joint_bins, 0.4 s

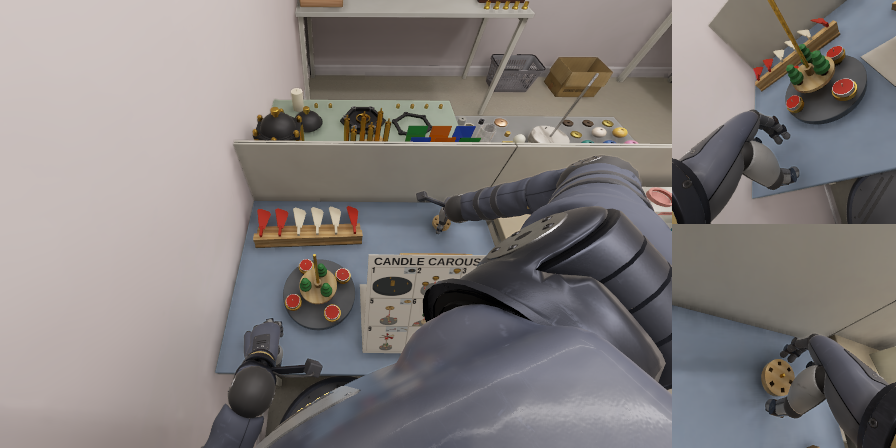R joints 18 70 -73 69 19 -34 119, 348 -647 800, 0 0 -100, 44 -90 0, 70, tips 15 4 124, 24 89 126, 6 89 125, -10 40 66, -21 39 59. L joints -9 15 -51 109 -17 -60 33, 308 -13 849, 0 0 -100, -91 42 0, 44, tips 15 -17 125, 24 -76 126, 6 -76 125, -10 -40 66, -22 -39 59. Torso joints 875. Base. Head -35 55. Camera 109 -42 1575, 46 -33 -82, -58 -81 0

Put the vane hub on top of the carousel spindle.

128 125 128 123 127 130 128 178 128 130 128 128 126 128 128 126 128 128 128 128 128 128 128 128 128 128 128 128 128 128 119 128 128 128 128 128 128 128 128 128 128 128 128 128 128 128 128 128 128 128 128 128
